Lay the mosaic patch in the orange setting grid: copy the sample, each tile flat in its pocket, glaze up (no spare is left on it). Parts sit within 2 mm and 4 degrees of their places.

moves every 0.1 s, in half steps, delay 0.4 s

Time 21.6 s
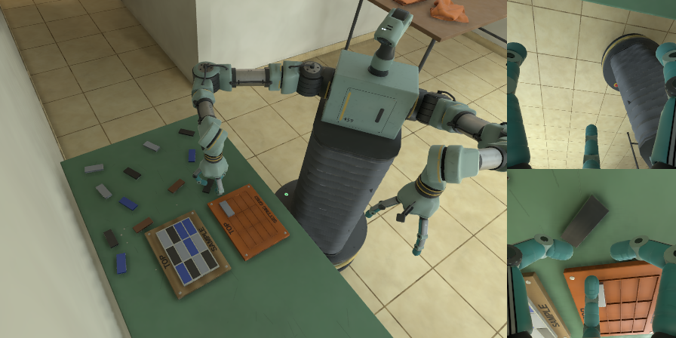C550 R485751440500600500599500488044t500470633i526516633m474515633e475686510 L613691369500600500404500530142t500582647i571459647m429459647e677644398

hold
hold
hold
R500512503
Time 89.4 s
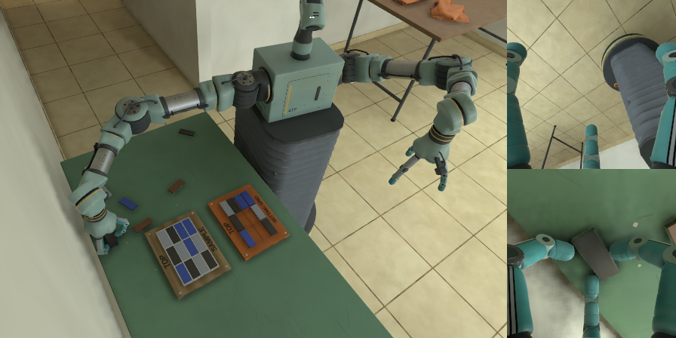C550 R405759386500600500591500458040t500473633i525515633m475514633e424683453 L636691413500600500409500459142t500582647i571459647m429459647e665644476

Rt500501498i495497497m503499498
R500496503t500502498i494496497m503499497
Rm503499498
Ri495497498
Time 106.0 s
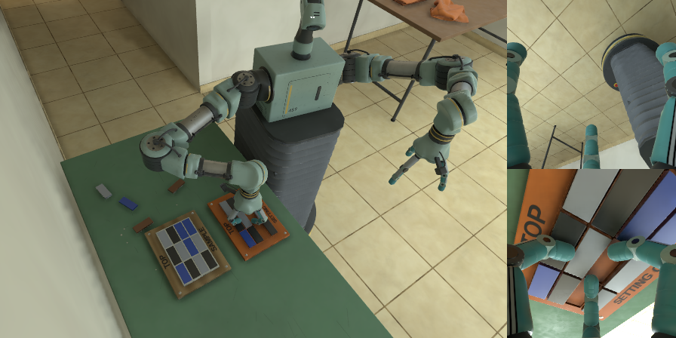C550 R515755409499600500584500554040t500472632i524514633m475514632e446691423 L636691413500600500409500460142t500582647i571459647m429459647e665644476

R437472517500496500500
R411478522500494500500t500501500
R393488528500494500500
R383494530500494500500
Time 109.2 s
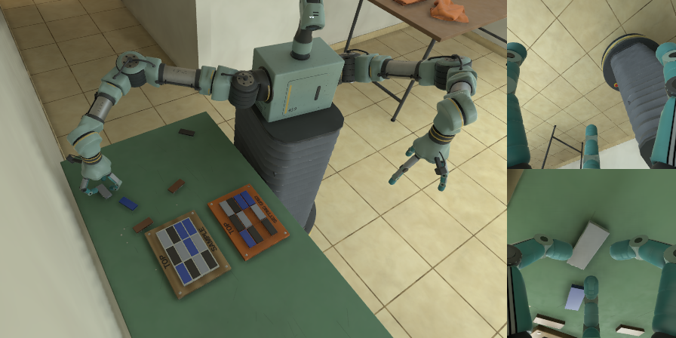C550 R390754435500600500570500571045t500469632i526515633m474515632e416673497 L636691413500600500409500460142t500582647i571459647m429459647e665644476

R503528500
R501520501t500502500i496498500m504498500
Rt500510500
R500500503500500500500t500506500i495497500m504498500
Rt500504500i496497500m504498500
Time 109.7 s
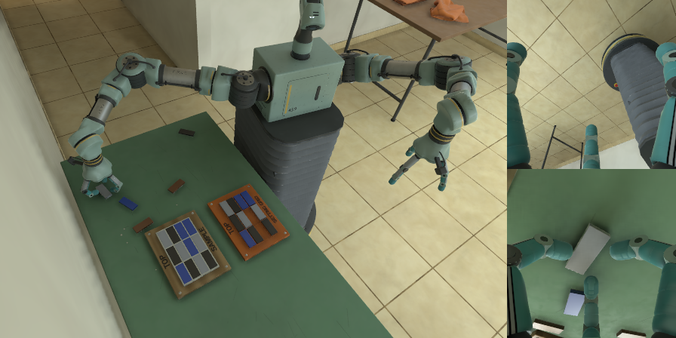C550 R390757435500600500570500571045t500469632i526515633m474515632e416674497 L636691413500600500409500459142t500582647i571459647m429459647e665644476

R502496504t500497500i495497500m504497500
Rm504497500
Rt500501499i498498498m502499499
Rt500504498i498498497m502499498
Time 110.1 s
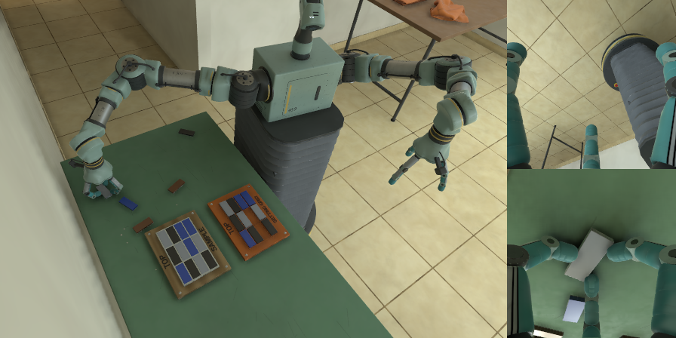C550 R390759435500600500570500571036t500475633i523514633m477514633e416676496 L636691413500600500409500460142t500582647i571459647m429459647e665644476

hold
R501496501t500505499i497498499m502498499
hold
R501488501t500504499
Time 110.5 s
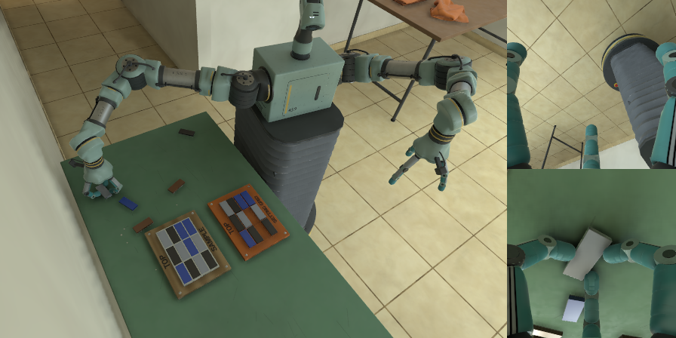C550 R390759435500600500570500571033t500472633i519512633m480512633e416676496 L636691413500600500409500459142t500582647i571459647m429459647e665644476

R501480501i498497499
R507468501
R517460499
R542454492500502500500e502484507
R571454483
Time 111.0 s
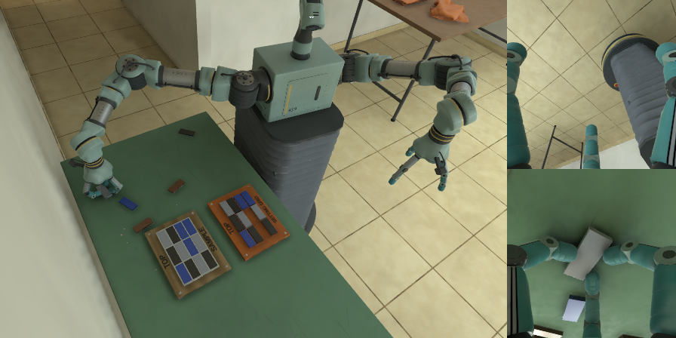C550 R390759435500600500570500571030t500475633i518512632m481512632e416675496 L636691413500600500409500460142t500582647i571459647m429459647e665644476

R599466476500504500500
R616480472500506500500
R624492468e497506479
R626496467500506500500
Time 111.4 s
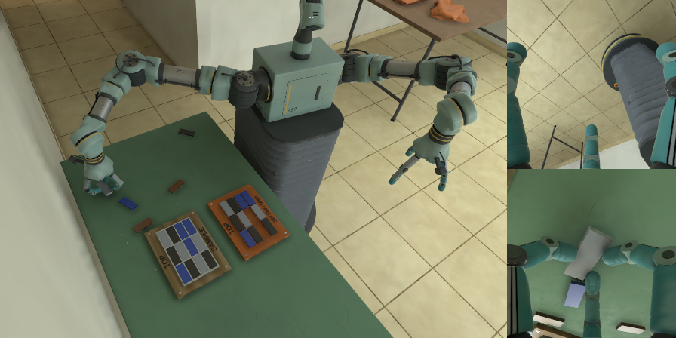C550 R393753434500600500570500571030t500475633i517512632m481512632e416672497 L636691413500600500409500460142t500582647i571459647m429459647e665644476

R626496467
R627496468500506497500
R627498468500506497500
R627498468501506499500t500504498i500496499m501497499e500526425
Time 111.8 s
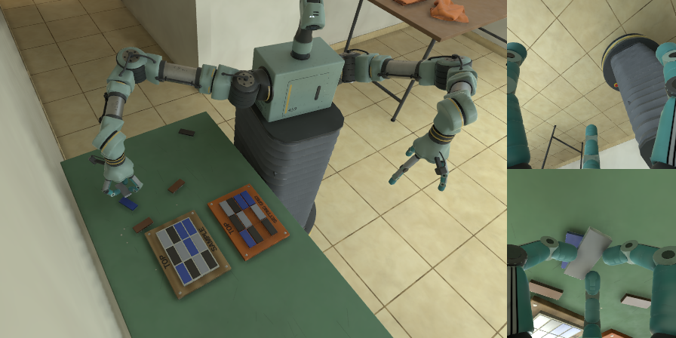C550 R413749429499600500573500569030t500475633i517512632m482512632e417670497 L636691413500600500409500459142t500582647i571459647m429459647e666644476

R627498468500506500500
R627496468500506500500
R627496468499506499500
R627496468499506499500
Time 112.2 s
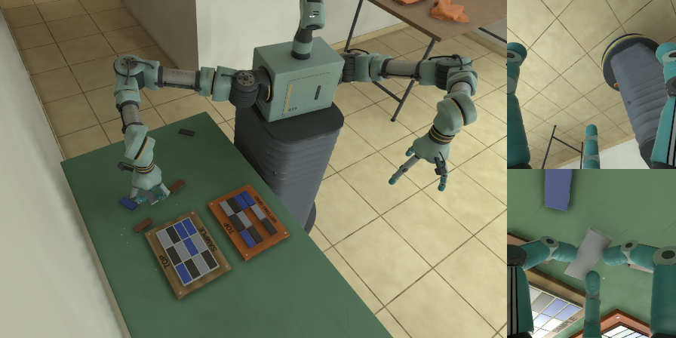C550 R436749423500600500575500566030t500475633i517512632m482512632e416672488 L636691413500600500409500460142t500582647i571459647m429459647e666644476

R627496468499506499500
R627496468500506500500
R627498468
R627498468500504500500
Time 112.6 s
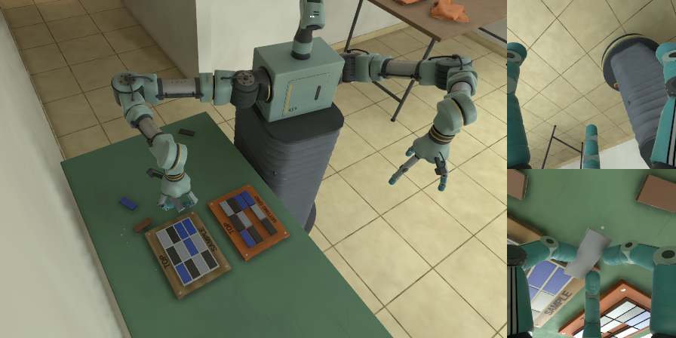C550 R460749417499600500577500563030t500474633i518512632m482512632e418677472 L636691413500600500409500460142t500582647i571459647m429459647e666644476

R627498468500506497500
R627496468500506497500
R627496468500506500500
R624496468500506500500e603522396
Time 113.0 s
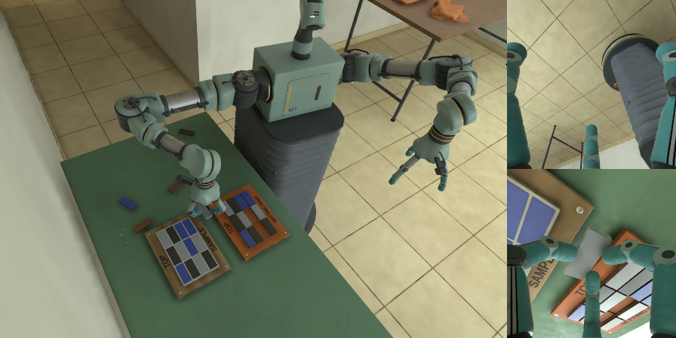C550 R484749411499600500580501560030t500474633i518512632m482512632e426682449 L636691413500600500409500460142t500582647i571459647m429459647e666644476

R613500472e598516413
R596504476499504499500e587512432
R574508483
R553512488499502499500
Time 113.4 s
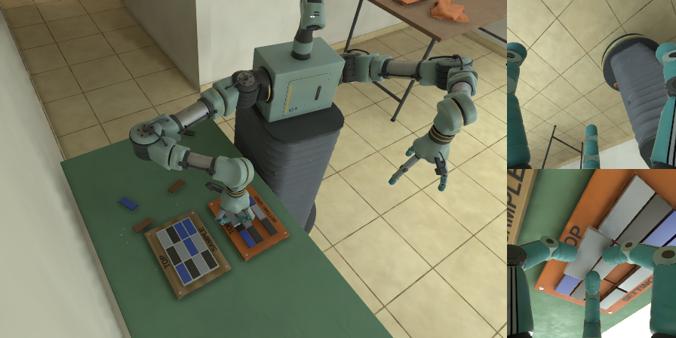C550 R507749405500600500582500558030t500474633i518512632m482512632e441688428 L636691413500600500409500460142t500582647i571459647m429459647e666644476

R531510495
R514508499m500497500
R504504501
hold
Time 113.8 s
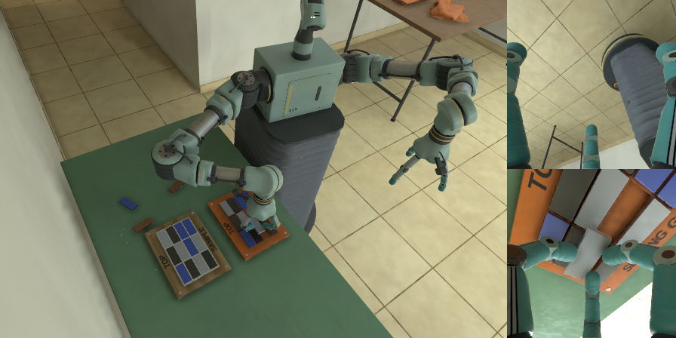C550 R526750400500600500583500555030t500474633i518512632m482512632e457690415 L636691413500600500409500460142t500582647i571459647m429459647e665644476

hold
hold
hold
hold
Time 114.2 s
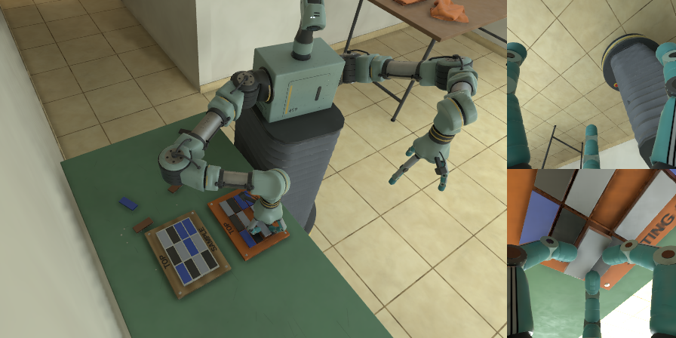C550 R530752399500600500584500555029t500474633i518512632m482512632e461692412 L636690413500600500409500460142t500582647i571459647m429459647e665644476

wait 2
R500504503499502501500
R500512503
R500514503
R500510503t500503498i501497499m500498499
R500506503t500501500i500499500m500499500
Rt500499500i501500500m499500500
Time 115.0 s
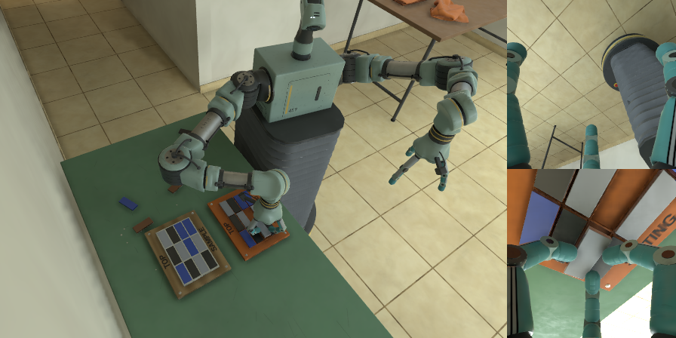C550 R530753399500600500584500554029t500474633i518512632m482512632e461692413 L636691413500600500409500460142t500582647i571459647m429459647e665644476

R501500501t500498500i502501500m498501500
Rt500496500i503502500m496502500
Rt500496500i503502500m496502500
Rt500496500m497502500
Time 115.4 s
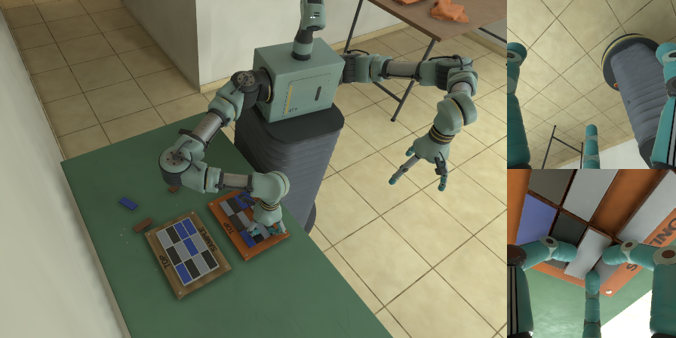C550 R530755399500600500584500554030t500474633i518511632m482512632e461694413 L636691413500600500409500460142t500582647i571459647m429459647e665644476

Rt500497501m497502501
Ri501501500
Rt500498501
R500498503t500496501i504502501m495503501
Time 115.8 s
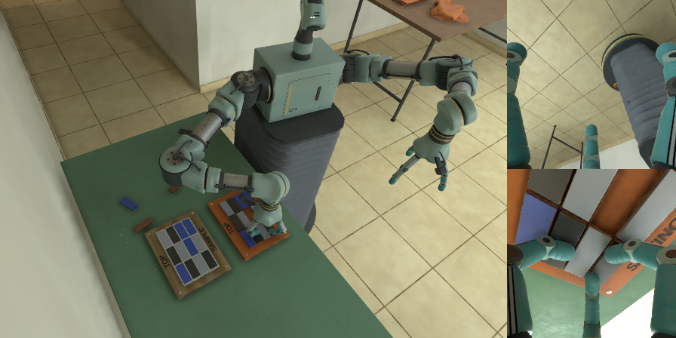C550 R530755399500600500584500554036t500471632i521513632m479513632e461694413 L636691413500600500409500460142t500582647i571459647m429459647e665644476

R500490503m494503501
R497482503i504501500
R490474505t500501500m497500500
R476470509500498500500t500503500m500499500
R447472515500494500500t500503499i501500500m502498499
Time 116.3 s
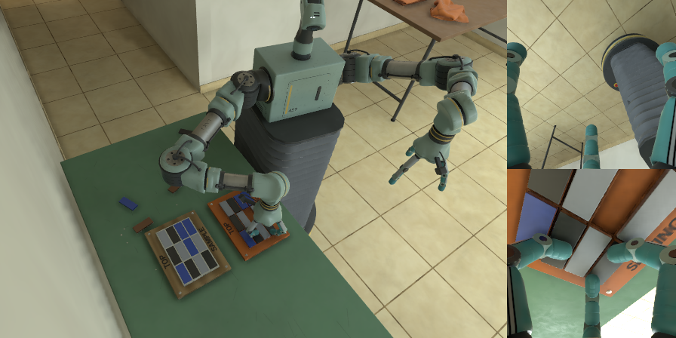C550 R530755399500600500584500554043t500468633i523515632m476515632e461694413 L636691413500600500409500460142t500582647i571459647m429459647e665644476

R420476520500490500500
R397484526500488500500m501499500
R384490528500488500500
R377496530501486501500
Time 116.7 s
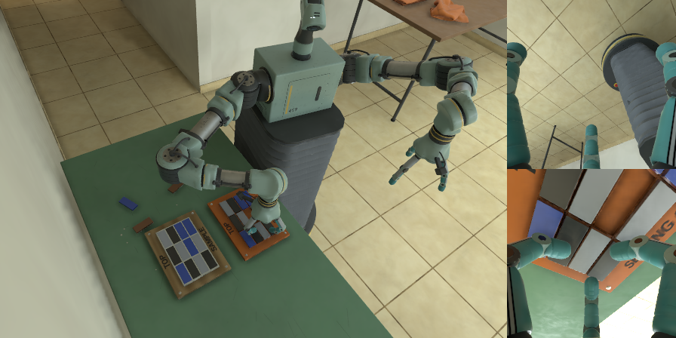C550 R527751399500600500584500555047t500468633i526515632m472516633e459692413 L636691413500600500409500460142t500582647i571459647m429459647e665644476

R376498532501486501500
R376498532500486500500
R377496530500486500500
R377496530500486500500
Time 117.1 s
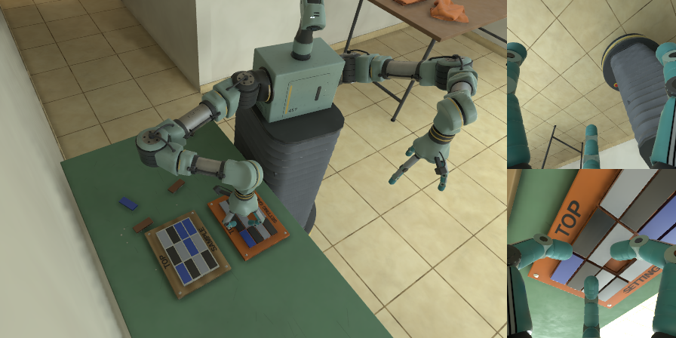C550 R508749403500600500579500561045t500469632i526515632m473515633e444688425 L636690413500600500409500460142t500582647i571459647m429459647e665644476

R377496530501486501500
R374496530499488501500
R376498532499486501500e469478601
R376498532499486501500e477480595
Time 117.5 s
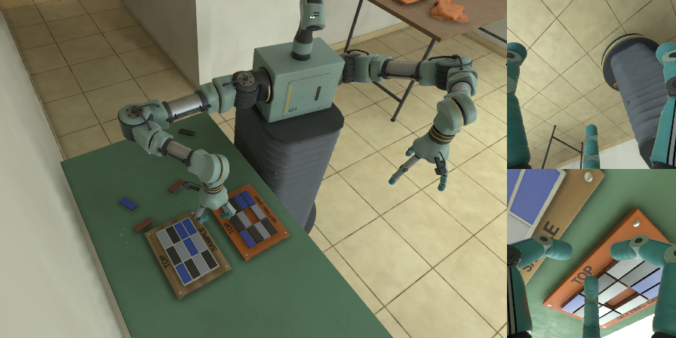C550 R484749408500600500573500568045t500469632i526515632m473515633e428684445 L636691413500600500409500459142t500582647i571459647m429459647e665644476

R377496530500486500500e483482589
R377496530500486500500e489482579
R377496530500486500500
R376498532500486503500
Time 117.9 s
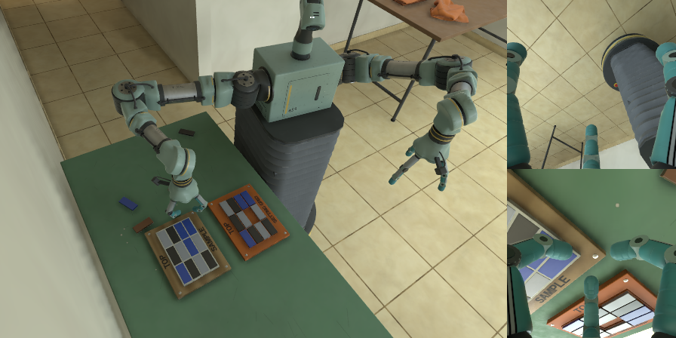C550 R461749413500600500567500574045t500469632i526515632m473515633e419678466 L636691413500600500409500460142t500582647i571459647m429459647e665644476

R377498530500486503500
R391504526499488501500
R408512523500490500500e500498521
R433520518500492500500e499508510
